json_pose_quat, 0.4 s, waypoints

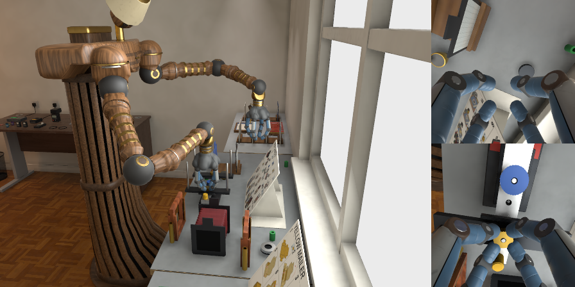R 472 -185 113, 1 0 -100, 81 -58 0, 21, tips 0 -20 177, 20 -1 177, 2 21 177, -20 1 177. L 697 217 238, 0 -1 -100, 33 95 -1, 38, tips 0 29 179, 29 0 179, 0 -29 179, -29 0 179. Base. Camera 728 -1551 835, -14 93 -34, 99 14 -2
{"right": {"position": [0.472, -0.185, 0.113], "rotation": [0.000, -0.890, -0.456, -0.004], "gripper": 0.021, "thumb": [0.000, -0.020, 0.177], "index": [0.020, -0.001, 0.177], "middle": [0.002, 0.021, 0.177], "ring": [-0.020, 0.001, 0.177]}, "left": {"position": [0.697, 0.217, 0.238], "rotation": [0.001, -0.165, -0.986, 0.003], "gripper": 0.038, "thumb": [0.000, 0.029, 0.179], "index": [0.029, 0.000, 0.179], "middle": [0.000, -0.029, 0.179], "ring": [-0.029, 0.000, 0.179]}, "base": [0.000, 0.000, 0.000]}

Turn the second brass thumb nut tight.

{"right": {"rotation": [0.000, -0.892, -0.452, -0.004], "gripper": 0.030, "thumb": [0.000, -0.025, 0.177], "index": [0.025, -0.002, 0.178], "middle": [0.002, 0.026, 0.177], "ring": [-0.025, 0.001, 0.177]}}
